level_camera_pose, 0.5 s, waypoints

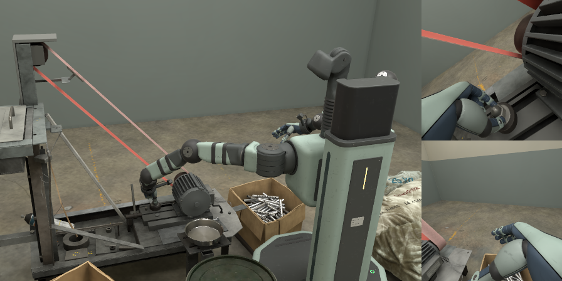R 319 786 1843, -74 65 -18, -22 1 98, 81, tips 13 -10 103, 18 89 104, 3 90 105, -11 90 102. L -218 1066 1750, 24 96 12, 44 0 -90, 9, tips 12 -24 104, 14 -55 105, 6 -37 56, -9 -34 50. Camera 1130, 1 40 92, 100 -3 0
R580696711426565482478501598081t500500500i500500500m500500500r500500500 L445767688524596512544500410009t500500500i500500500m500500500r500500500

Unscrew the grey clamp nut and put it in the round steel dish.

L446766687510595531594501467000t504483495i502518493m500499497r500498496
